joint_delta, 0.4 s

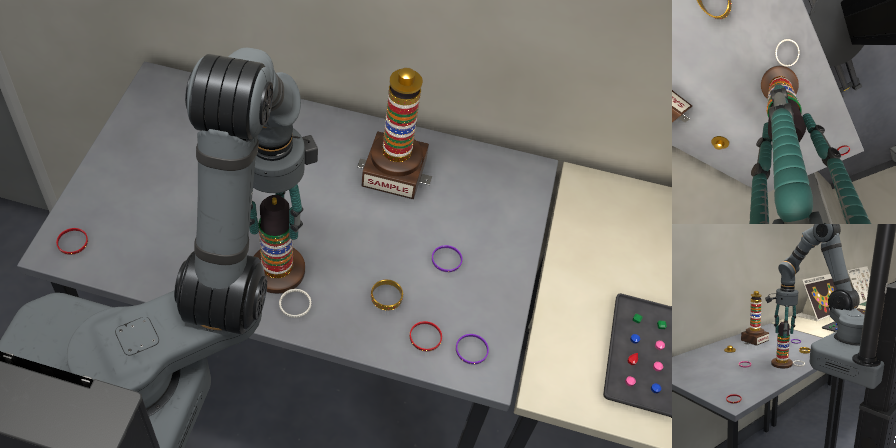R joints 44 -49 15 130 -10 41 75, 442 -89 163, 0 0 -100, -99 -15 0, 64. Torso joints 783. Base. Camera -396 -417 1388, 57 15 -81, 29 -96 3

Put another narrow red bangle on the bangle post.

R498500502500496499505512 B500500500
